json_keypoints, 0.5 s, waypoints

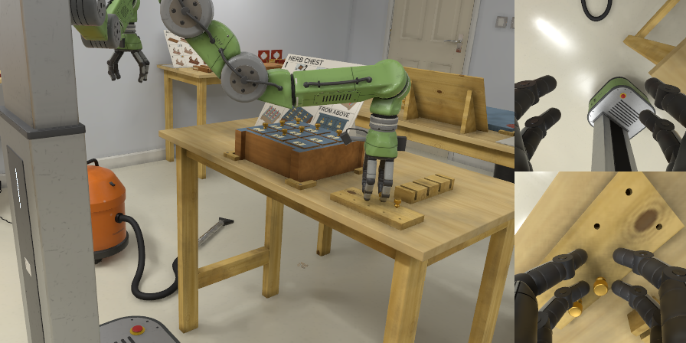R 470 -478 38, 0 0 -100, 71 71 0, 23, tips 18 -19 147, 18 20 146, -18 19 147, -18 -19 147. L 325 512 176, 0 0 -100, 64 -77 0, 83, tips 18 49 146, 18 -50 146, -18 -49 147, -18 50 147. Base. Camera -399 -1126 435, 59 74 -32, 79 -62 4
{"right": {"points": [470.9, -477.9, 157.9, 455.2, -493.0, 38.0, 485.7, -462.5, 37.9], "thumb": [18.3, -19.0, 146.6], "index": [18.4, 20.0, 146.4], "middle": [-18.4, 19.1, 146.6], "ring": [-18.4, -19.3, 146.7]}, "left": {"points": [325.2, 511.7, 295.7, 358.5, 472.3, 175.8, 292.3, 551.2, 175.6], "thumb": [18.5, 49.4, 146.4], "index": [18.4, -49.6, 146.1], "middle": [-18.4, -49.2, 146.8], "ring": [-18.4, 49.9, 146.9]}, "base": [0.0, 0.0, 0.000]}

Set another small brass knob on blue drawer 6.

{"right": {"points": [470.4, -477.8, 157.6, 459.0, -488.8, 37.6, 481.2, -466.6, 37.6], "thumb": [18.3, -11.5, 146.7], "index": [18.4, 14.6, 146.4], "middle": [-18.4, 12.1, 146.7], "ring": [-18.4, -12.3, 146.8]}, "left": {"points": [325.2, 511.9, 295.6, 358.7, 472.1, 175.7, 292.0, 551.5, 175.5], "thumb": [18.5, 50.4, 146.4], "index": [18.4, -49.7, 146.0], "middle": [-18.4, -49.7, 146.0], "ring": [-18.4, 50.5, 146.9]}}
